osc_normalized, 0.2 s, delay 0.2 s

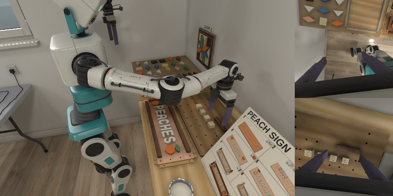R 579 -402 59, -1 1 -100, -21 -98 -1, 114. L 289 340 321, 0 0 -100, 0 -100 0, 128. Base. Camera 30 -865 635, 30 77 -56, 91 -41 -8

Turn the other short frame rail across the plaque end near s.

[0.005, -0.013, -0.021, -0.001, 0.000, -0.005, -0.78, 0.000, 0.000, 0.000, 0.000, 0.000, 0.000, -1.00, 0.000, 0.000, 0.000]
